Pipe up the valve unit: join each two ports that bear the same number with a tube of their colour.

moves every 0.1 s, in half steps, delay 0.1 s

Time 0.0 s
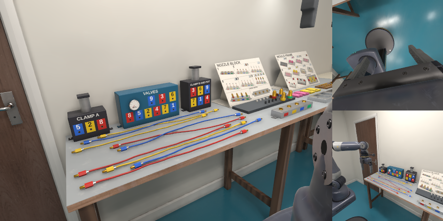C519 R578493349500600500588500548110e544431273

hold
B502498500
B507493500
B514486499
B521479499
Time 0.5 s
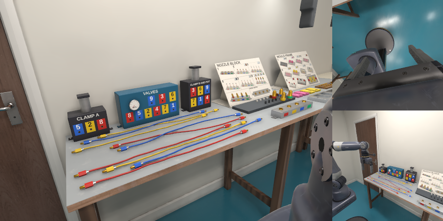C519 R579493351500600500588500548110e544431274

B527473499
B533468498
B538463498
B541460498
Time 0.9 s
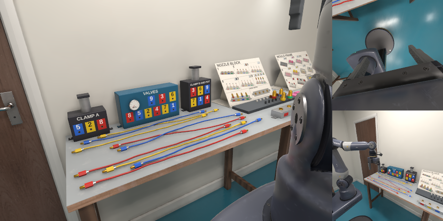C519 R584493369500600500588500548110e549431290

B545456498
B547454497
B548452497
B548453498
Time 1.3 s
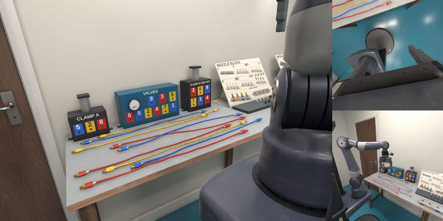C519 R593493396500600500588500547110e556431316

B547454498
B545455498
B542458498
B538463498
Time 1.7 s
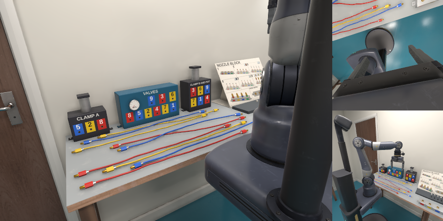C519 R601493424500600500589500547110e564431344

B534467498
B528473498
B522478499
B515485499
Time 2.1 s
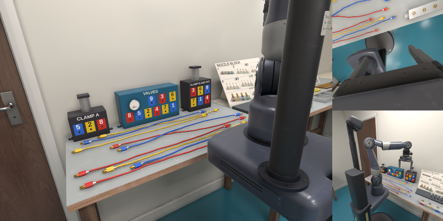C519 R607493442500600500589500546110e570431365

B508492500
hold
hold
hold
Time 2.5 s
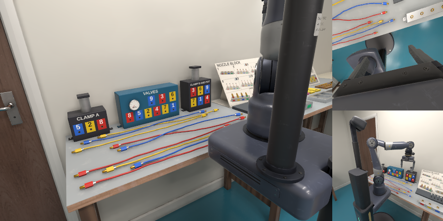C519 R609493446500600500589500546110e572431370

hold
hold
R500502500
R500508500e500508500
R500518500e500520500
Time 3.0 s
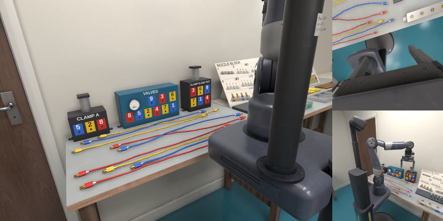C519 R609494446500600500589500546110e572431370

R500528500e500530500
R500536500e500538500
R500544500e500542500
R500552500e501542502
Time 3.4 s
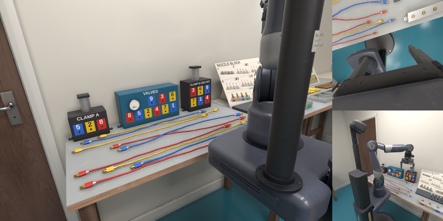C519 R608501446500600500589500546110e572437370

R500552500e501540502
R500540500e500540500
R501536502e500540500
R501538502e500540500
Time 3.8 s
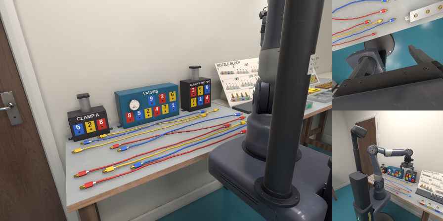C519 R608511446500600500589500546110e572446370

R500542500e500540500
R500540500e500540500
R500538500e500540500
R500538500e500540500
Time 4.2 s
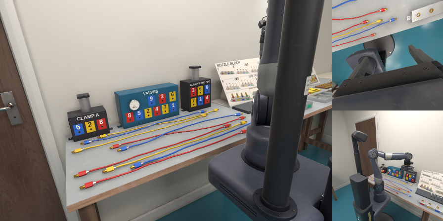C519 R609520446500600500589500546110e572454370

R500538500e500540500
R500540500e500540500
R500542500e500540500
R500538500e500540500
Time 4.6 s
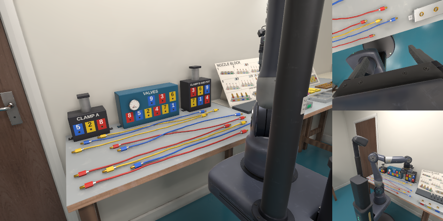C519 R608529446500600500589500546110e572463370

R500538500e500540500
R501538502e500540500
R501540502e500542500
R500540500e500542500
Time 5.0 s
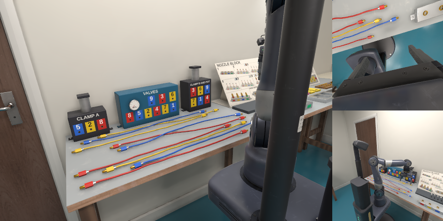C519 R609537446500600500589500546110e572472370

R500542500e500542500
R500540500e500542500
R500534500e500542500
R500524500e499536498
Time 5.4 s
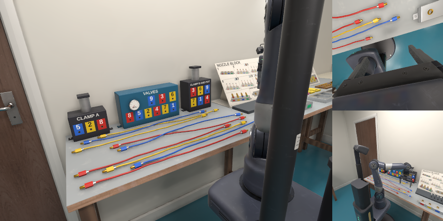C519 R609546446500600500589500546110e572481370

R500512500e500520500
hold
hold
hold
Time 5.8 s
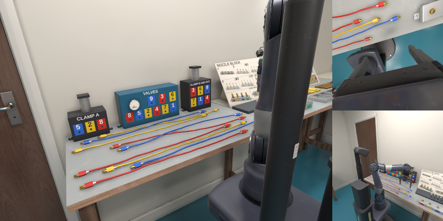C519 R608549446500600500589500546110e572486370

hold
R474506498501498502460
R443508497503494501460
R413512496505490502460
R390516495507488505460
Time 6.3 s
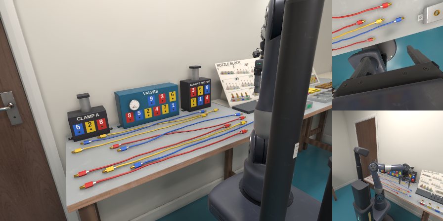C519 R603550446499600501588500548098e572487367

R381516495508484507460
R378516495508482507460
R374518495509480509462
R376518496509480509500
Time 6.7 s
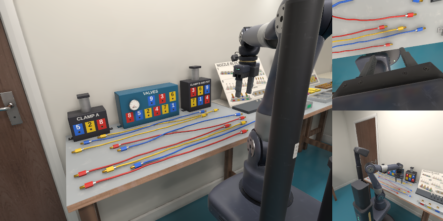C519 R577553445496600506582500557062e575488357

R376518496510478510500
R374518495510476513500
R374518495510476513500
R372518496510474513500
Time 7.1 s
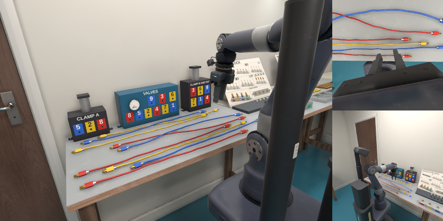C519 R550557444488599512571500570033e584489357

R372518496510472513500
R372518496510472515500
R372518496509474516500
R372518496507472517500
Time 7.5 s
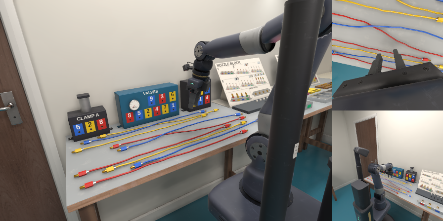C519 R522561443477596516556499583033e585487367

R375520497507472517500
R372520496507472517500
R372518496507472517500
R372518496504474516500
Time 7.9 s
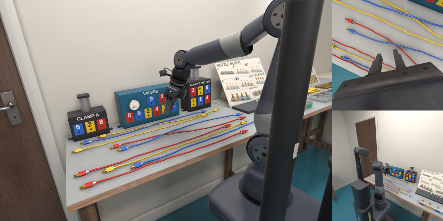C519 R494565441464592515538500593033e576486379

R375520497504474516500
R375520497504474516500
R375520497503476517500
R375522497502478515500
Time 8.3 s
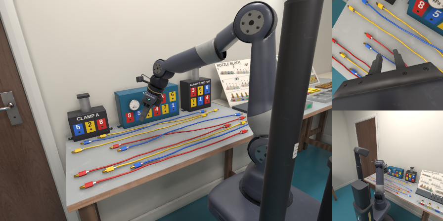C519 R467570440452587509519500598033e560488390

R375522497502478515500
R375522497501478513500
R375524498501482513500
R377526497501484513500
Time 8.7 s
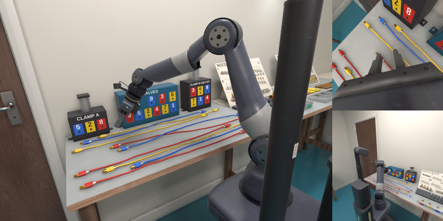C519 R439575439442582501502500600033e541495399

R379528496500484512500
R386530497500486509500
R409528498
R438524500
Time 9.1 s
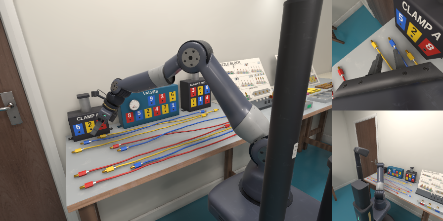C519 R413581438437577494491500600033e522509405

R470514503
R492504502
hold
hold
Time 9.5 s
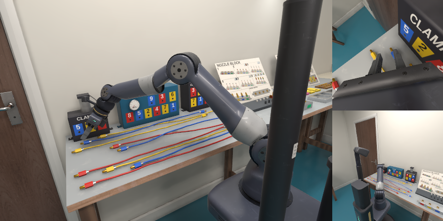C519 R404585438437577494490500600033e515515407

hold
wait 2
R504496500
hold
hold
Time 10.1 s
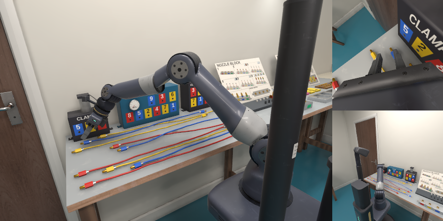C519 R405584438436577494490500600033e515515407

R502498499
hold
R500504504
R499514514
R499524519
R500532516
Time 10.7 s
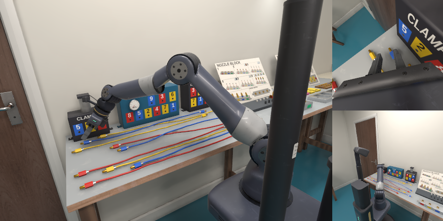C519 R404586439436577494490500600033e515516408

R500534509
R502526503
R503516501
R503504501
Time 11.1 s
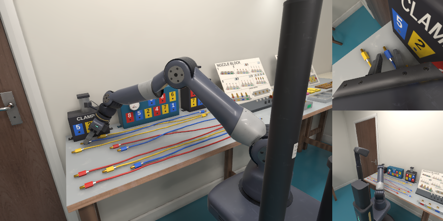C519 R404593442436577494490500600033e513519410

hold
hold
R502498499498500501468
hold
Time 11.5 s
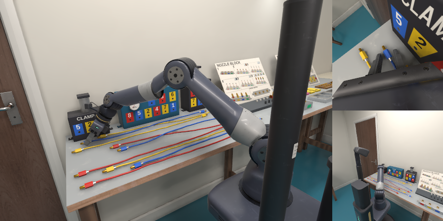C519 R404594442436577493490500600029e512520410

hold
hold
hold
hold
R503484498
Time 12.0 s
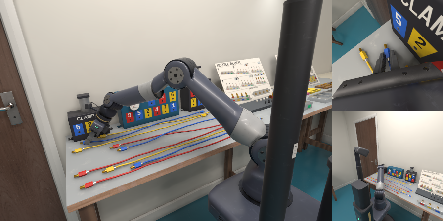C519 R404594442436577493490501600015e512520410

R507460496
R515430490
R524406482
R532388475
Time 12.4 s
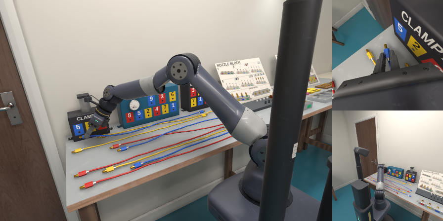C519 R406580440436576493490501600015e518513407

R536388471
R540388464
R540392462
R546390459500504500500
